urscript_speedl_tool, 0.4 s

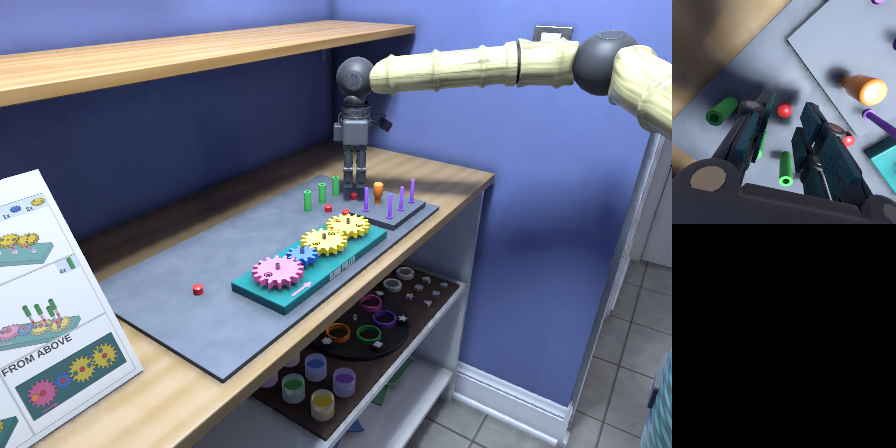R 45 428 1085, 0 100 0, -3 0 -100, 31. Base. Camera 491, 0 45 89, 100 0 0

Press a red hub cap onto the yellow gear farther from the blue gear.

speedl(in_tool([0.000, 0.001, 0.034, 0.00, 0.00, 0.00]), a=5)
rq_move(184)
set_base([0.000, 0.000, 0.000])
